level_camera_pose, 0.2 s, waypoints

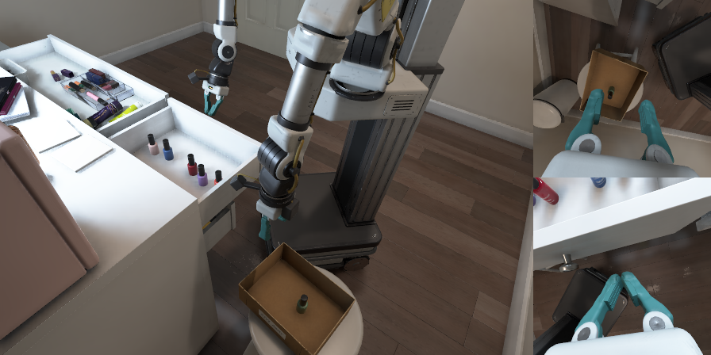R -159 570 870, -25 91 -34, -80 0 60, 0. L 39 550 408, 0 100 0, 60 0 80, 49. Camera 1252, 3 71 71, 100 -4 0
R460642467475591466420500560000 L510637352500600500560500580049

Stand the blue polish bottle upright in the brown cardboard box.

R460643467475591466420500560000 L500633362500600500560500580049
